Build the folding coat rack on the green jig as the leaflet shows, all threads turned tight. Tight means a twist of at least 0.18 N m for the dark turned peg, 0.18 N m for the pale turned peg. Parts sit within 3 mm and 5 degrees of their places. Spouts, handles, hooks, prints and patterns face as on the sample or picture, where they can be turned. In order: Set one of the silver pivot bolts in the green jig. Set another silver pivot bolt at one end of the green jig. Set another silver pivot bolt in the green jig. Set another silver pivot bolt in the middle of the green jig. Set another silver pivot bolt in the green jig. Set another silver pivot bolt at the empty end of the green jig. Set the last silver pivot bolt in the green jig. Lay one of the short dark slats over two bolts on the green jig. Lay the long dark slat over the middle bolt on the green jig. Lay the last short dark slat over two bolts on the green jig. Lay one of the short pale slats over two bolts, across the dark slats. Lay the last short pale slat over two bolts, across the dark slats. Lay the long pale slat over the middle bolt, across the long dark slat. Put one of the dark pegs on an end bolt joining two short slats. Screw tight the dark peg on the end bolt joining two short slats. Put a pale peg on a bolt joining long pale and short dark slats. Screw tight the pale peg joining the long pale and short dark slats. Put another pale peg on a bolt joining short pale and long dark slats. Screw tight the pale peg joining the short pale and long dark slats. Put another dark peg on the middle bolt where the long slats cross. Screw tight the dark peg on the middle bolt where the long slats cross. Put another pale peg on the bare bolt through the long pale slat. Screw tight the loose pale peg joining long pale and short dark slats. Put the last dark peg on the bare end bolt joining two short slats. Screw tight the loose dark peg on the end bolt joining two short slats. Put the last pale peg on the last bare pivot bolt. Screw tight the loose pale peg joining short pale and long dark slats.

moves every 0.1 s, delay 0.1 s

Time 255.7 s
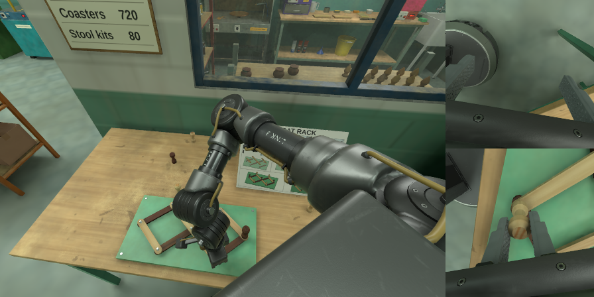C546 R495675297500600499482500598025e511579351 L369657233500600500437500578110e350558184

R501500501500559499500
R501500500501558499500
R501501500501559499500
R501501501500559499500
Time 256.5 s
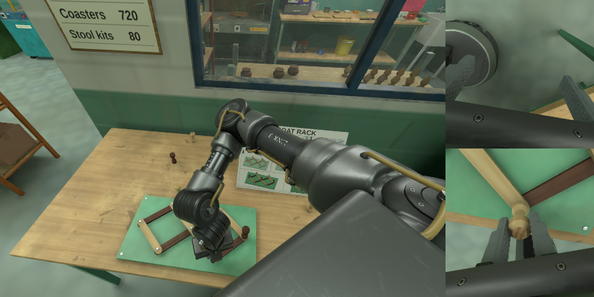C546 R495675297499600500600501508025e513583351 L369657233500600500437500578110e350558184

R501500500500559499500
R501500500500559499500
R501500500500559499500
R501500500500559499500e501502501
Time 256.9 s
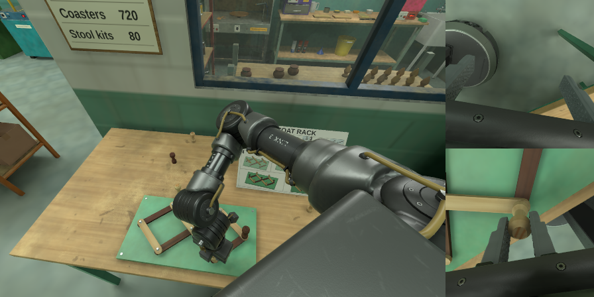C546 R495675298499600500580501440025e513584351 L369657233500600500437500578110e350558184

R501501500499559500500e494490500
R501501500500554500500
R501500500500535499500
R501500500500515499500
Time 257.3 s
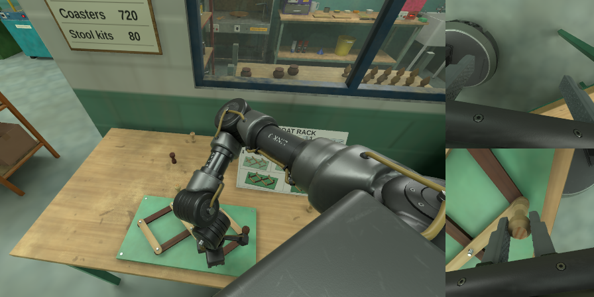C546 R495675298499600500511500401025e512582351 L369657233500600500437500578110e350558184

hold
hold
R501500500500477500510
R501500500500453500509e497496499
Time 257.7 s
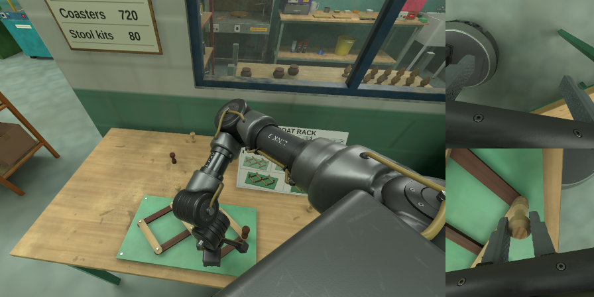C546 R495675298500600500498500400025e512582351 L369657233500600500437500578110e350558184

R501500500500442499500
R500500500500442499500
R500500500500441500500e496495499
R500500500500441501500
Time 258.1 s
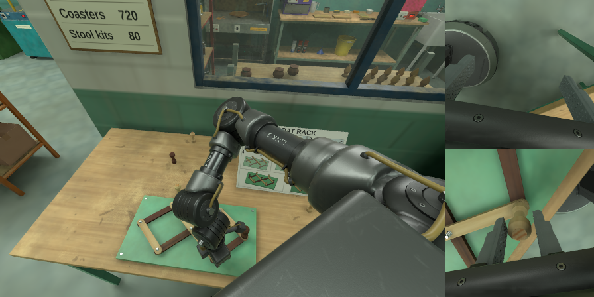C546 R495675298500600500565500424034e511581351 L369657233500600500437500578110e350558184

R500500500500441501500
R500500500500442500500
R500500500501442500500e494495499
R500500500501441500500
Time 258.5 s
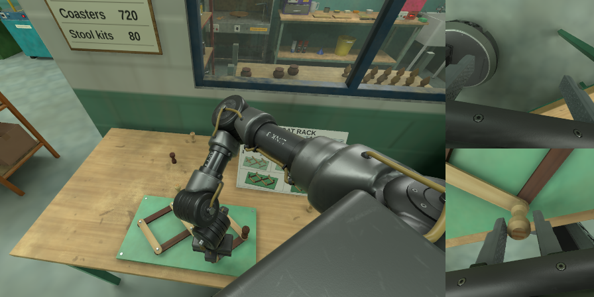C546 R495675298500600500600500496034e510580351 L369657233500600500437500578110e350558184

R500500500500441500500
R500499500500441500500
R500500500500441500500e496495499
R500500500500441500500
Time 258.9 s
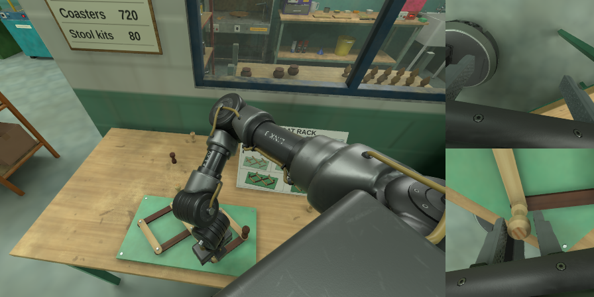C546 R495675298500600500570500571034e509578350 L369657233500600500437500578110e350558184

R500500500500441500500
R500500500500442500500
R500500500500441500500e496495499
R501500500500441500500e501500501
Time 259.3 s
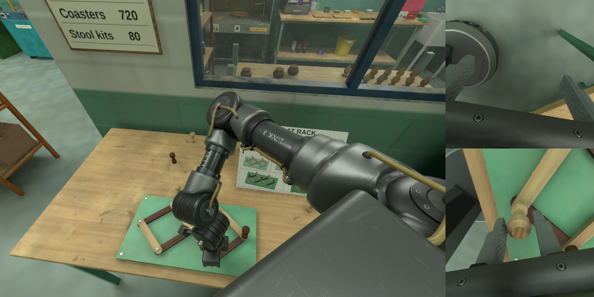C546 R495675298500600500494500600034e508577350 L369657233500600500437500578110e350558184

R501500500500442500500e506507502
R501500500500442500500
R500500500500441500500
R500499500500441500500
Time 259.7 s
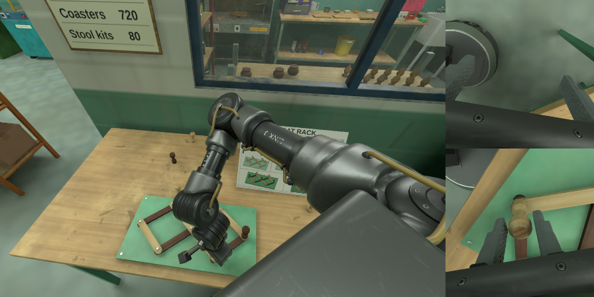C546 R495675297500600500422500563034e508578350 L369657233500600500437500578110e350558184

R500500500500442500500
R500500500500449500466e496494499
R500500500500485500500
R500500500500526500500
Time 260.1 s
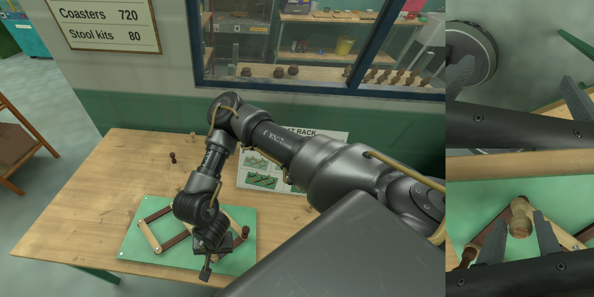C546 R495675298500600500401500487034e507576350 L369657233500600500437500578110e350558184

R500500500500549500500
R501500500500554500500
R501500500500554500500
R501500500500555500500e503503501
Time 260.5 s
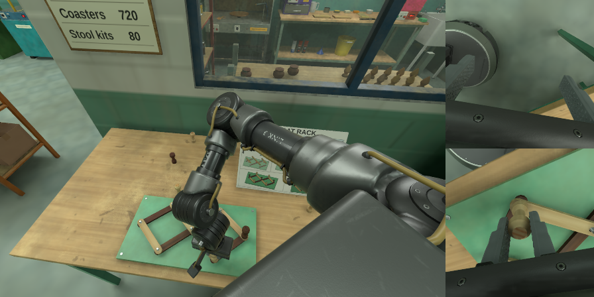C546 R495675297500600500412500547025e509578350 L369657233500600500437500578110e350558184

R501500500500554500500
R500500501500554500500
R500500501500554500500
R501500501500554500500e501502500
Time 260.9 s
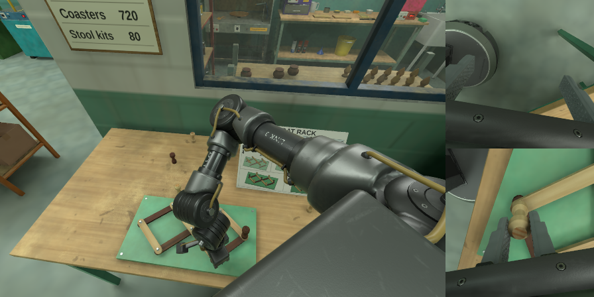C546 R495675297500600500469500595025e510580351 L369657233500600500437500578110e350558184

R501500501500554500500
R501500501500555499500
R501500500501554499500
R501501500501554499500
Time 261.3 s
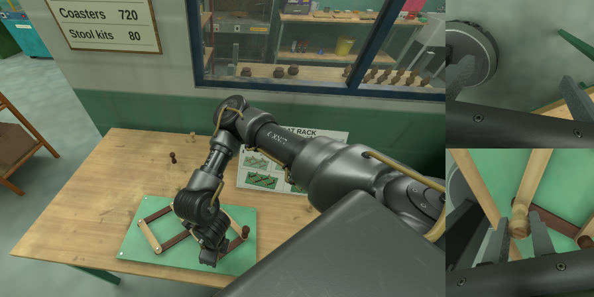C546 R495675298500600499535501594025e512580351 L369657233500600500437500578110e351558184

R501501500501554499500e498502499
R501500501500554499500
R501500501500554499500
R501500501500554499500
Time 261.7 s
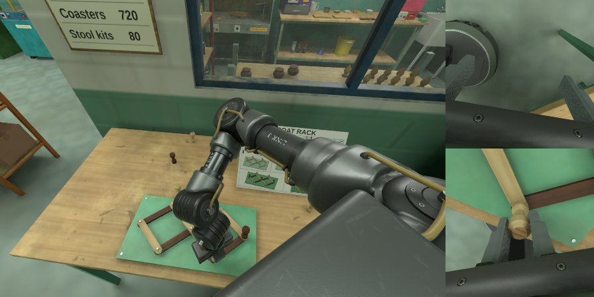C546 R495675298500600500590500543025e512582351 L369657233500600500437500578110e350558184

R501500500500554499500e500502499
R501500500500554499500
R501500500500554499500
R501501500500553499500
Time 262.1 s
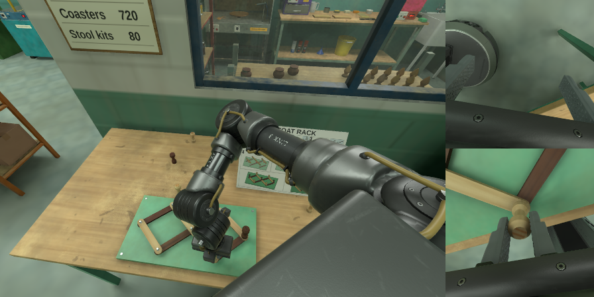C546 R495675298499600500592501460025e513584351 L369657233500600500437500578110e350558184

R501501500500549499500e499501500
R501501500500541500500
R501500500500526500500
R501500500499511500500
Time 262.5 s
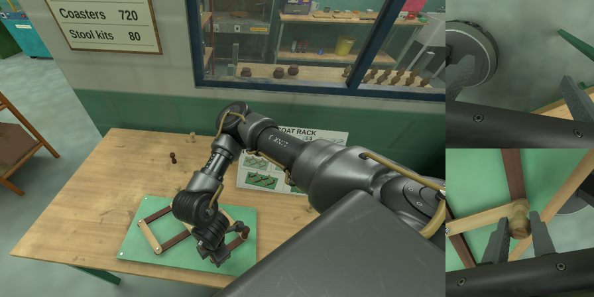C546 R495675298500600501551500414025e513584351 L369657233500600500437500578110e350558184

hold
hold
R500500500500501500514
hold
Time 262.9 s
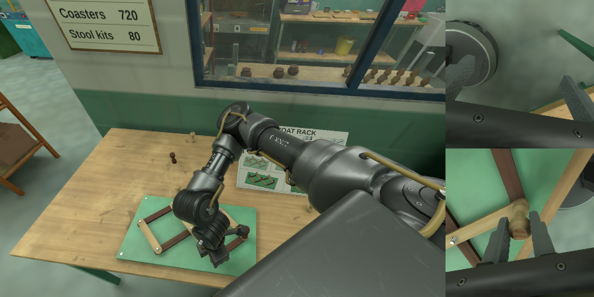C546 R495675298500600500548500412025e514584351 L369657233500600500437500578110e350558184

hold
hold
R500499500500501500508
R500492500
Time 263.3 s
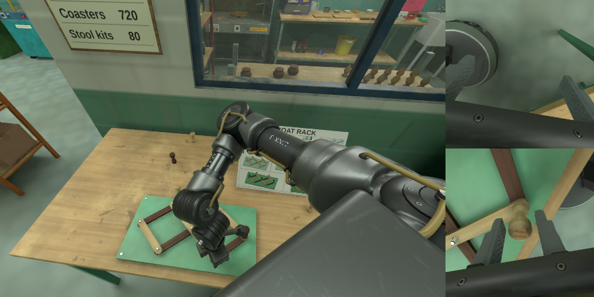C546 R495675298500600500547500412047e514584351 L369657233500600500437500578110e350558184

R502484500500499500500e491480502
R511477505500493500500e494466507
R522473511500487500500
R536478517500481500500
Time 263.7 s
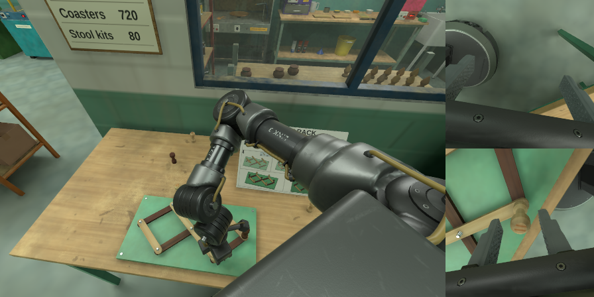C546 R499667300500600500554500416047e513573354 L369657233500600500437500578110e351558184

R547488522500478500500
R552495526500477500500
R553498526500477500500
R553500525500476500500
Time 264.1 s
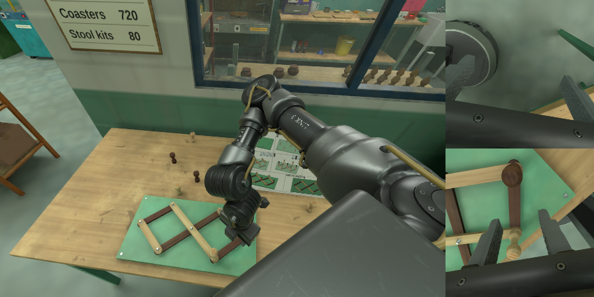C546 R516663308500600500575500434047e530571360 L369657233500600500437500578110e350558184

R552500524500476500500
R552500525501476500500
R553500525501476500500
R553500526500476500500
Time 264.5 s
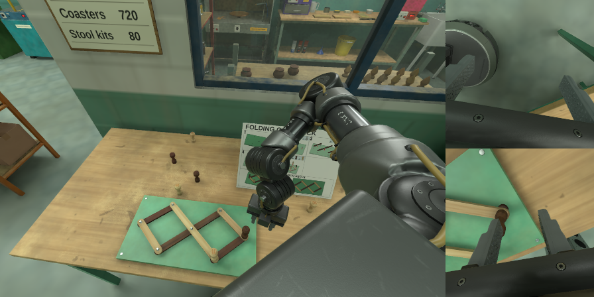C546 R540663319500600500594500467047e579570360 L369657233500600500437500578110e350558184

R552500526500476500500
R553500525501476500500
R553500524501475500500
R552500525500475499500
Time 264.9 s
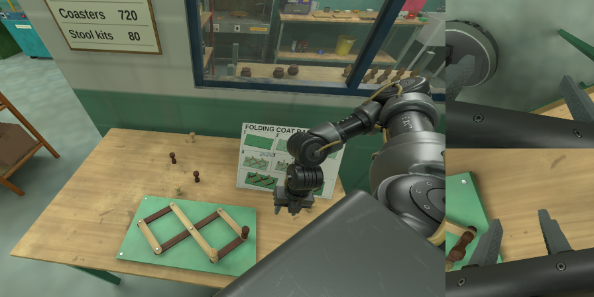C546 R559663328499600500600501496047e607566348 L369657233500600500437500578110e350558184

R551502525500476499500
R551505525500476500500
R551508524501476500500
R546513522501478500500
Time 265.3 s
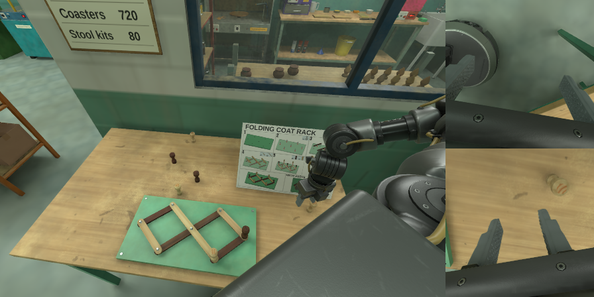C546 R580665338500600499596500529047e628561329 L369657233500600500437500578110e350558184

R537518518501480500500
R523519512500485500500
R511516506500490500500
R502509502500495500500
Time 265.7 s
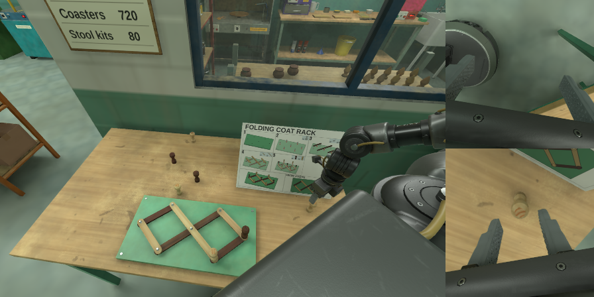C546 R594672345500600500585501553047e633560323 L369657233500600500437500578110e350558184

R500503500
hold
hold
hold
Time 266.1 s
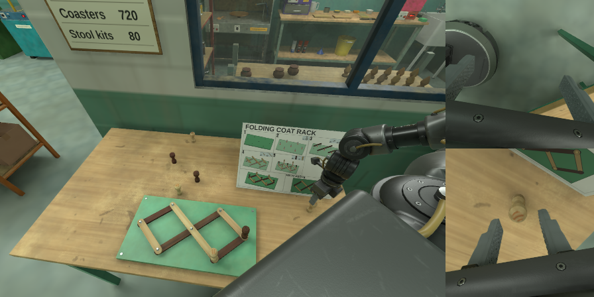C546 R594673345500600500584500554047e633560324 L369657233500600500437500578110e350558184

R499506498
R499513496500500499500
R499519497
R499521499
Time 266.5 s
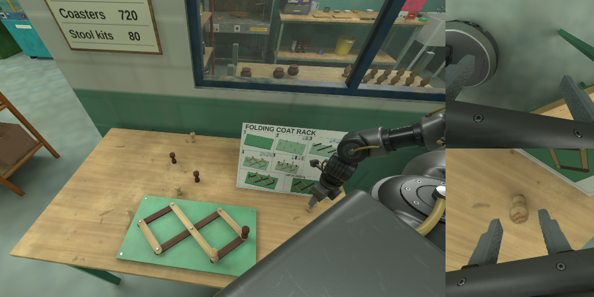C546 R594677344500600500584500554047e632561325 L369657233500600500437500578110e350558184

R500519500
R500514499
R500507499
hold
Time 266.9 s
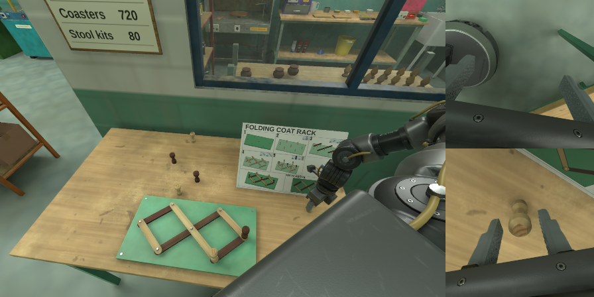C546 R594684344501600500584500554047e628565329 L369657233500600500437500578110e350558184

hold
R500499500501500500460
R500500501500500500460
R500500500500500500460
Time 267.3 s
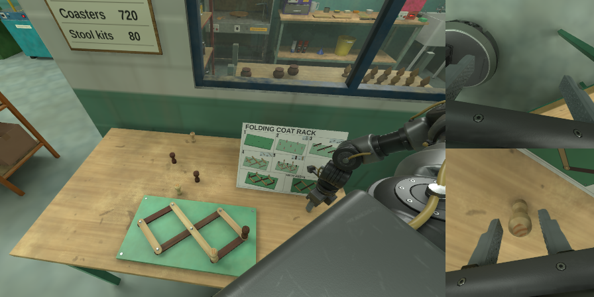C546 R594684344501600500584499554036e628564329 L369657233500600500437500578110e350558184

R500500500500500500464
R500500500
hold
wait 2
R500492500500498500500
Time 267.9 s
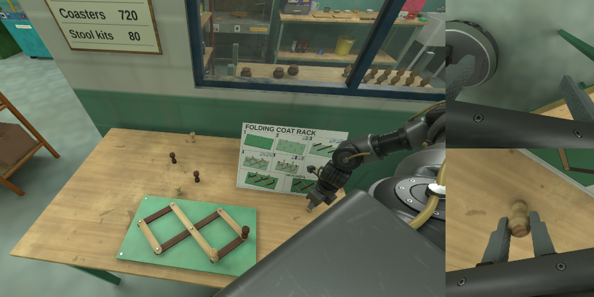C546 R594684344501600500584499554025e628565329 L369657233500600500437500578110e350558184

R498483500500494500500
R494471499500487500500
R487464499500480500500
R474463499500475500500
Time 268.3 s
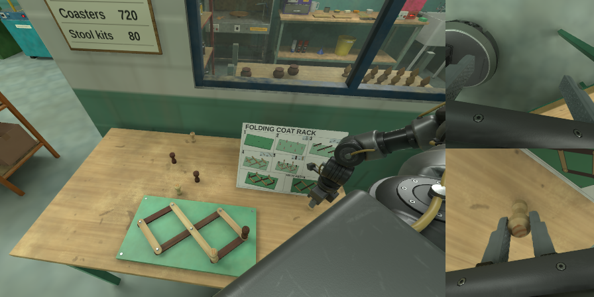C546 R592675343500600500576499565025e631561325 L369657233500600500437500578110e350558184

R462467498500472500500
R451476498499471500500
R446486498499470500500
R444494498499470499500e458507545
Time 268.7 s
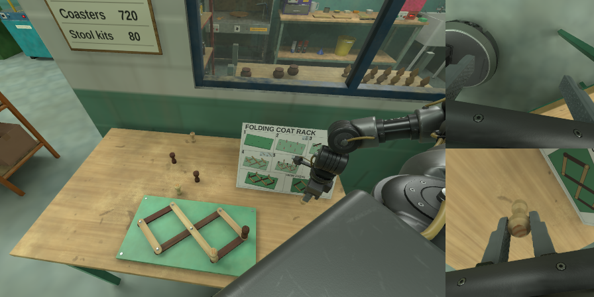C546 R578664343500600501550499586025e628561330 L369657233500600500437500578110e350558184

R443497498500470500500e450506545
R444499498500471500500
R444500496500472500500
R443500496500471500500
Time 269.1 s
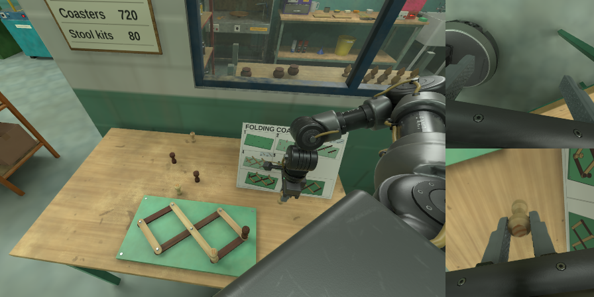C546 R553662342500600500505500600025e603565351 L369657233500600500438500578110e350558184

R443500497500471500500
R444500498500471500500
R444500497500471501500
R444500497500471501500e437501513
